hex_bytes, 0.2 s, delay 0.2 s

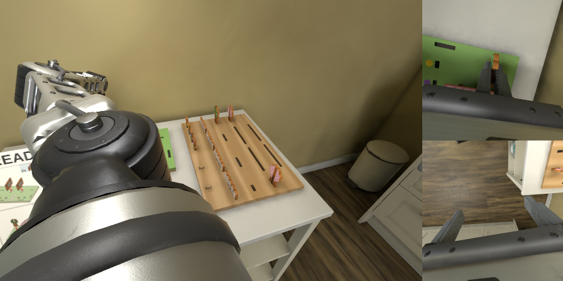R 305 172 114, 0 100 0, -44 0 90, 110. L -452 429 571, -37 92 -10, -29 -1 96, 8. Base. Head 64 39. Camera 520, 0 63 78, 100 0 0

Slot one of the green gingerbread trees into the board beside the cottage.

80080080080080080000082E80E7A4800800800FFF800800800800800
